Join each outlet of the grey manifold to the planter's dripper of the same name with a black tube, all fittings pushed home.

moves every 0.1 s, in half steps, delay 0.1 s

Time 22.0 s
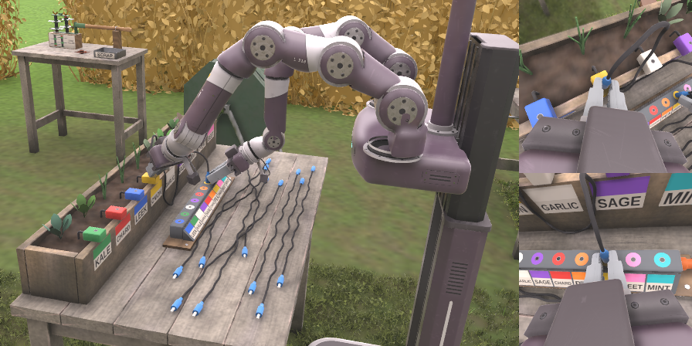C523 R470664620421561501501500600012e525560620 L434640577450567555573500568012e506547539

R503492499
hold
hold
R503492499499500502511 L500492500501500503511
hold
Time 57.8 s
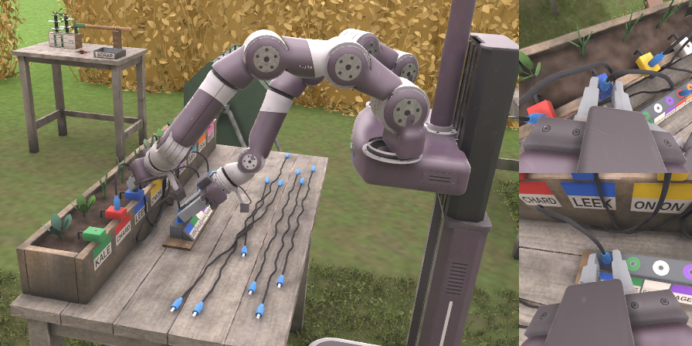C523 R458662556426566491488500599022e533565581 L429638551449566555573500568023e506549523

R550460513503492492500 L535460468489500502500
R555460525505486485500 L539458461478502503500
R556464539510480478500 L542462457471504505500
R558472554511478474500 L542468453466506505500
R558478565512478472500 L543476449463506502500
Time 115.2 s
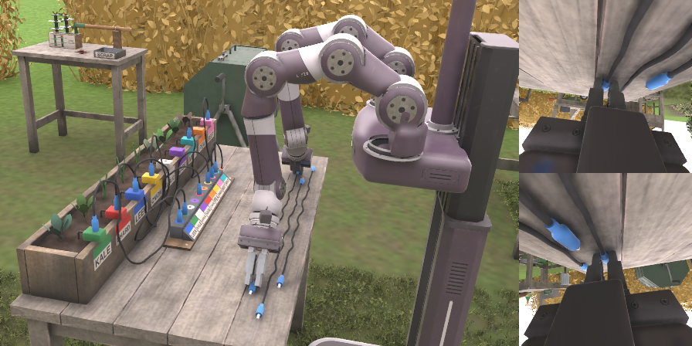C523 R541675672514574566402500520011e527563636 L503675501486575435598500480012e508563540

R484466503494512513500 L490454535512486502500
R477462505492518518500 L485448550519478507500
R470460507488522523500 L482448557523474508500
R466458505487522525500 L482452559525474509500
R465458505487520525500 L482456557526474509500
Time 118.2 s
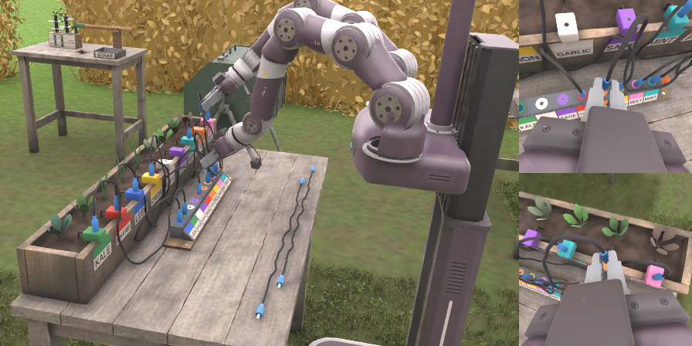C523 R456628682429568483474497597011e539540662 L466648609437568537551500586012e524544572

R499526496 L501528498
R502510494500500500500 L501512496
R503502497
hold
hold
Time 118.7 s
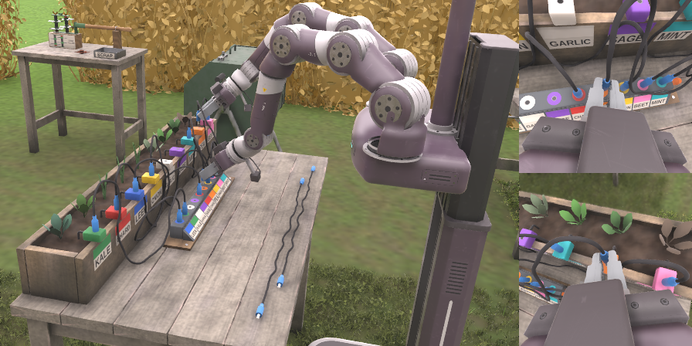C523 R454634681428567480474500597011e537547664 L465655610435567536549500587012e522552574

hold
L503498499
R502496494
hold
hold
R503498497
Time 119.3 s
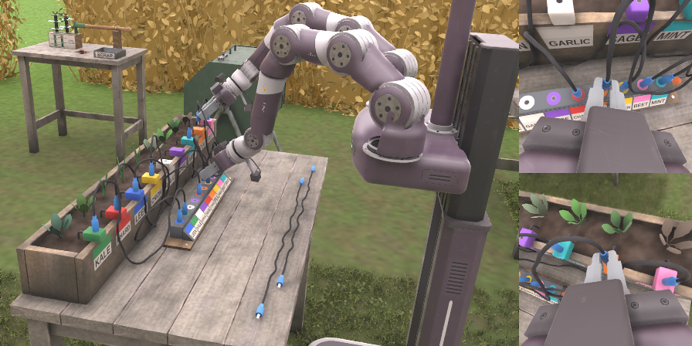C523 R455635681428567480474500597011e537547664 L465655610435567536549500587012e522552574

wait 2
R503504497 L501504496
R503510497 L500512494
R501514496 L499514496
R501514496 L501512496
R503512497 L503514497
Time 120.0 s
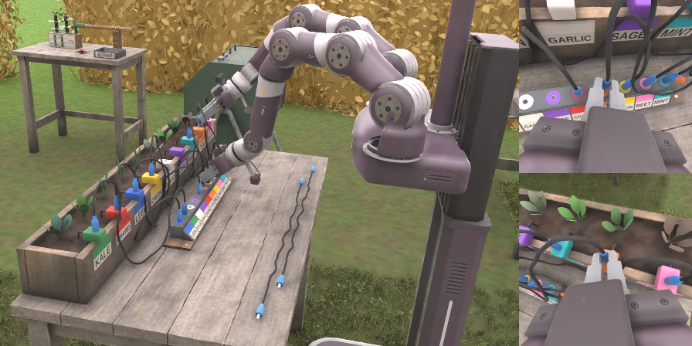C523 R455637681428567480474500597011e537549664 L465658610435567536549500587011e522554574

R503510497501500498500 L503514497498500499500
R503508497
hold
hold
R503516497499500496500
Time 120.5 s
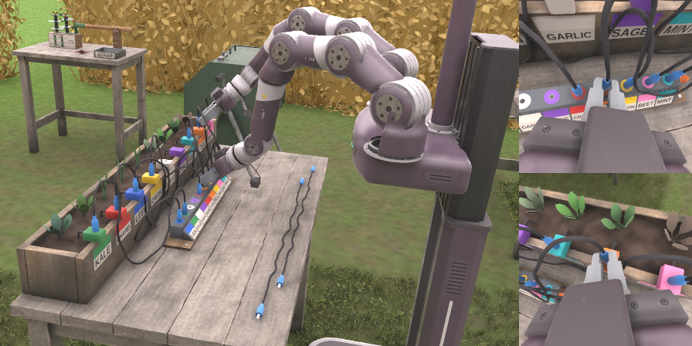C523 R455639681428567481474500597011e536550665 L465660610434566536548500587012e522556575

R506526496
R506528496500500494500 L501508496
R506532494499502491500 L501510496499500496500
R506534494 L501516496
R506534494499500491500 L503522497496500494500
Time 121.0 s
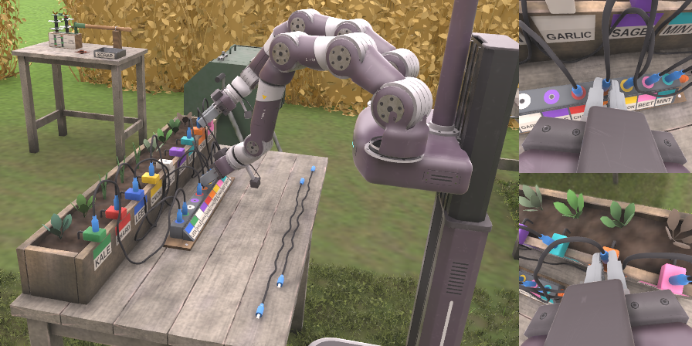C523 R455641681428567481474500597011e536552665 L465660610435566537549500587012e521557574

R506532494 L504524495
R505534493 L504528495496500494500
L504530495
R504532495 L505532493494500492500
R502522494499498491500 L505534493493500489500
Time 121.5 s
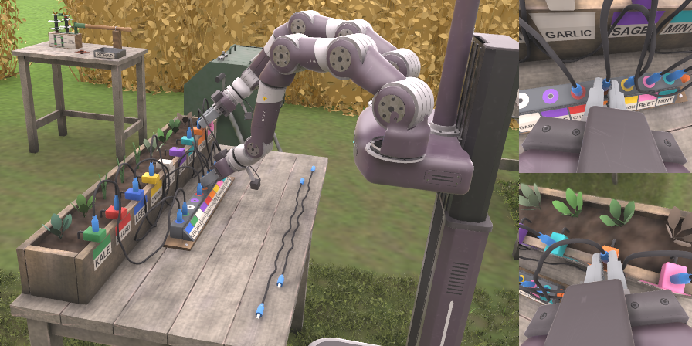C523 R455641681428566481475500597011e536553665 L465661610434565537548500587011e521558575

R501510496499500496500 L506536494
R499500497501500498500 L507534492
R499494497500500500500
R499492497 L506520494496500494500
L504510495499500496500
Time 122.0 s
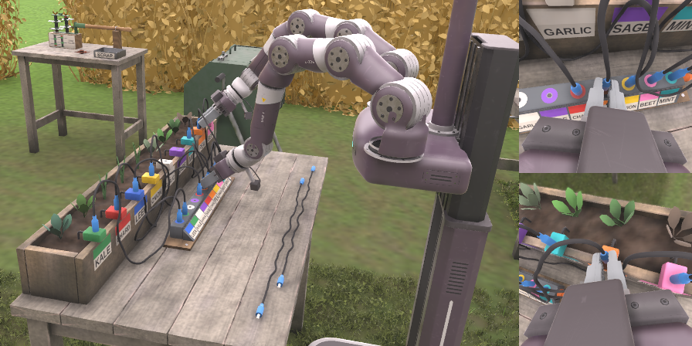C523 R455641681428567481475500597011e536552665 L465662610435566536548500588011e521558575

L503500497501500498500
R501492498 L501494498
L500492500500500500500
hold
hold
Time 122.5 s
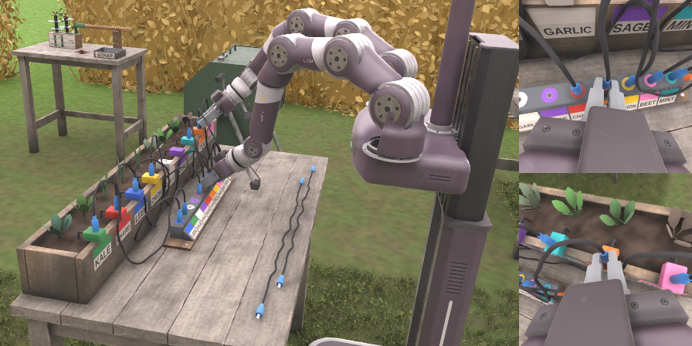C523 R455641681428567481474500597011e536551665 L465662610435567536548500588011e521558575

R501492496499500502512 L501492498501500503512
hold
hold
hold
R506496500 L506498496
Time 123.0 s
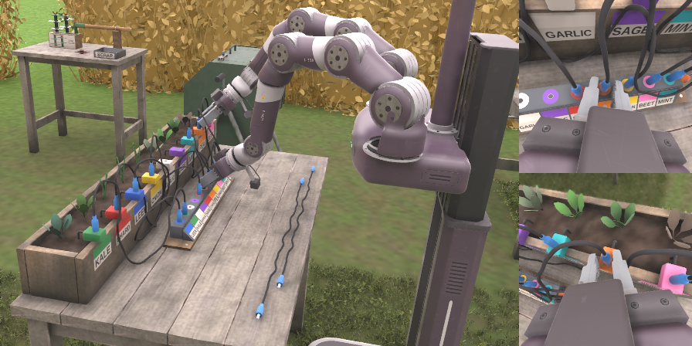C523 R455640681428567481474500597023e536551665 L465661610435566536548500588023e521557575

R512490502 L511490493
R527476503503500499500 L524478485499502497500
R544462507506502496500 L536466475498504495500
R559454506511504491500 L543460462495508490500
R573452502518504485500 L546460448491514484500
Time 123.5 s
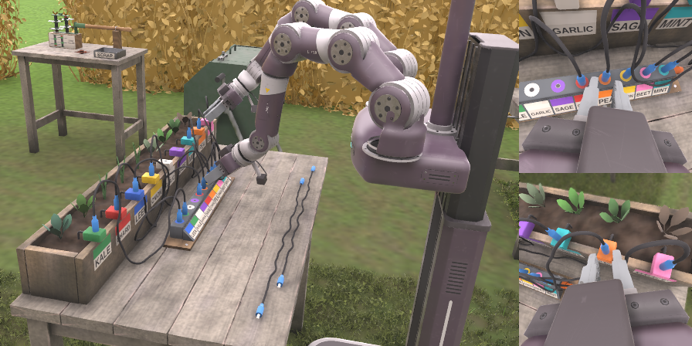C523 R462634683429569484476498597023e540544665 L471655606437569537550500586023e523551573

R582458497522506480500 L544466433486516478500
R588470490524506474500 L542474421483518475500
R591484483522502472500 L538480414481518476500
R591496476522500472500 L536486409478518478500
R590506472523498470500 L535490406476518477500
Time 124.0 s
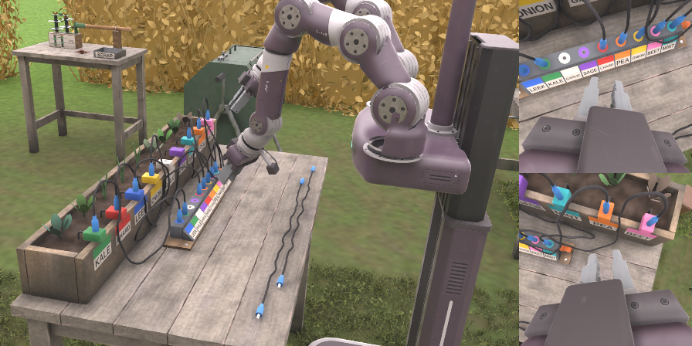C523 R485626681444583502477482596023e550523656 L483648586458584534564501577023e523533559

R587514469521496469500 L531494405474518478500
R581520467519492469500 L528496406472518482500
R576526465519490469500 L525498409472518484500
R571530465519488470500 L524500413471520486500
R569532467517486470500 L523502415470520488500
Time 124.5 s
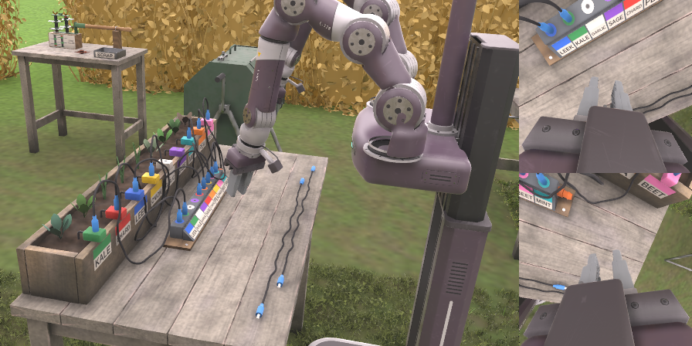C523 R507630673468593517465472589023e554515647 L490647561479596517577506564023e522525547

R564534467517484470500 L522502419470520490500
R557534469516482472500 L521504422470520490500
R552534472514482471500 L520504424470520490500
R550534473514482471500 L518506424470520490500
R545534473514480473500 L517506426472522490500
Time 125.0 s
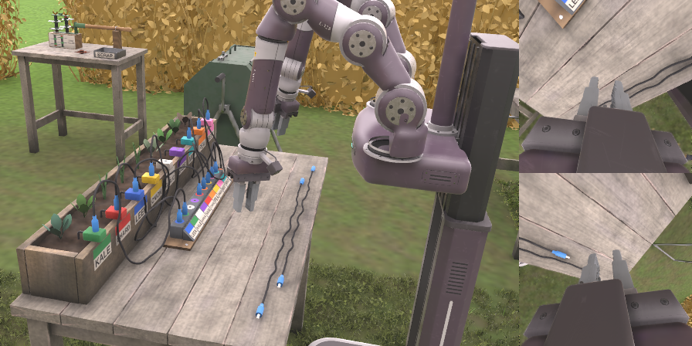C523 R522640665491596528443472577023e549517642 L496648540490599493589512545023e520524541

R543532475513480475500 L517506427472522490500
R540532476513478475500 L516508429472522490500
R537532479512478477500 L519510428472522490500
R534532480512478477500 L517510427471524492500
R532532481514476477500 L517510426472524490500e486526487
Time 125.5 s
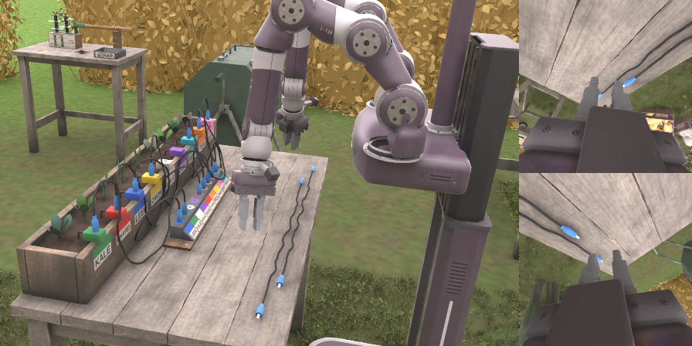C523 R533649659506591540423479560023e539526635 L500651520495595469597512522023e519528536

R527532482514476479500 L516514423472524490500e479532482
R526532481514476479500 L517518419472524490500
R525534483514474479500 L519522414474524491500
R522536486514474479500 L519528409477524492500
R519536488513474481500 L519538414479524495500
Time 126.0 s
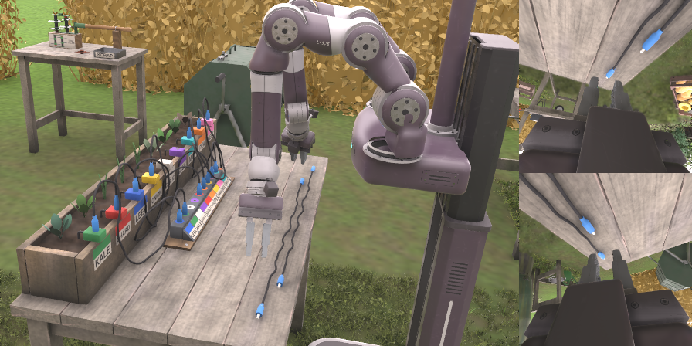C523 R540659654513583555408491537023e530540624 L505656498495585448600504497023e515536530

R516536491514476484500 L517546421482522496500
R511532493513480488500 L512544441488520498500
R508524496507484492500 L509536463494514500500
R504514499504492495500 L506522483496508501500
L504508495
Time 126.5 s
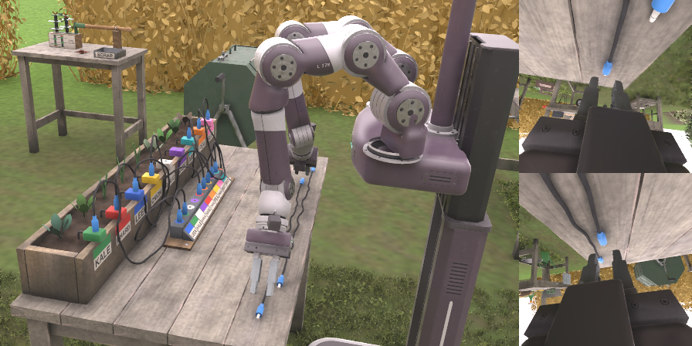C523 R543667652512574566402500518023e525556613 L508668481488579440598500480023e512553516

hold
hold
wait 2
R503500503
R502500505
hold
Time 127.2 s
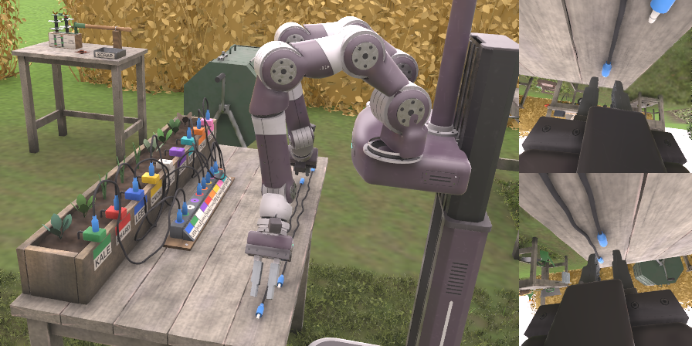C523 R543667652512574566402500518023e525556613 L508668481487579440598500479023e512553516

hold
hold
R502508501 L502506501
R500518500 L500516500500498500500
R500524500 L501524498
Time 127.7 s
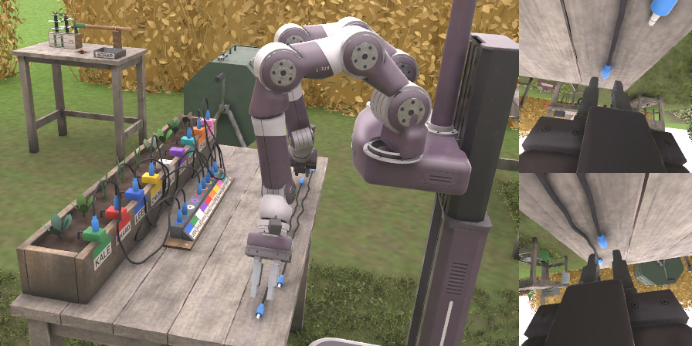C523 R543669653513574566402500518023e524557613 L508669481487579440598500480023e512554516

R500526500 L500526500500498500500
R502520501 L502520501
R502514501499502502500 L502512501
R497508501 L502506501
R495504502
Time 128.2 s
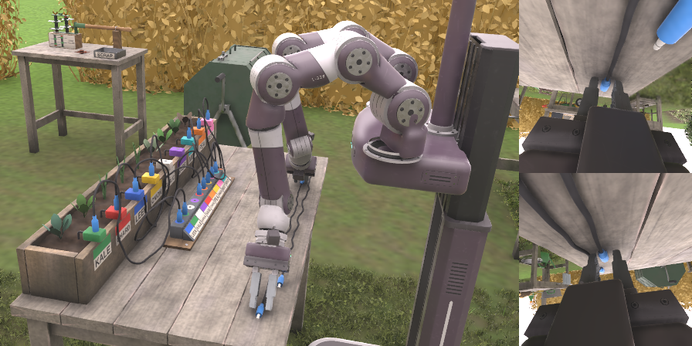C523 R542675653513574566402500519023e523564613 L508675480488579440598500481023e511561515

R497502501
hold
R502500501
R502500501500500500483 L502498501500500500483
hold
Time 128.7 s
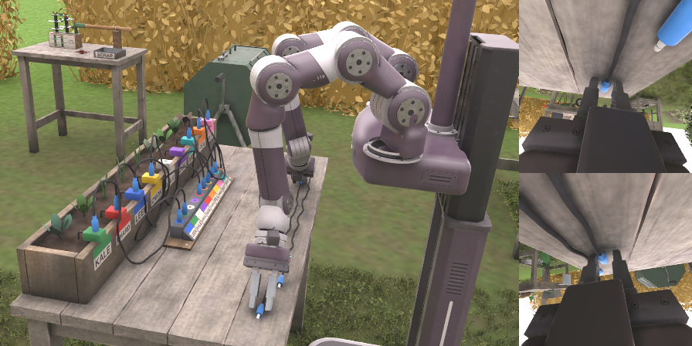C523 R542675653513574566402500519023e523564614 L508675480488579440598500481023e511561515

R502498501
hold
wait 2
R502494501 L501490503
R499486502499500502500 L500482506502498501500
R494476500496504505500 L495466521506494502500
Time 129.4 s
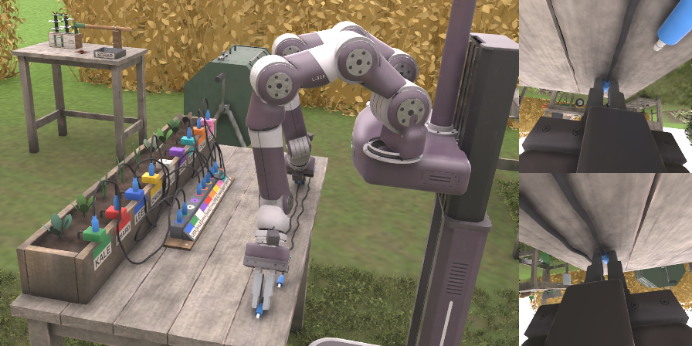C523 R541674653513574566402500519011e523562614 L508674481488579440598500481011e511559516

R484468499492510510500 L489452537510488501500
R475462498488516515500 L482446553515480501500
R468460495487520519500 L476444564520476505500
R464462494485520520500 L475448565523476508500
R462462493485518520500 L477454560525476509500
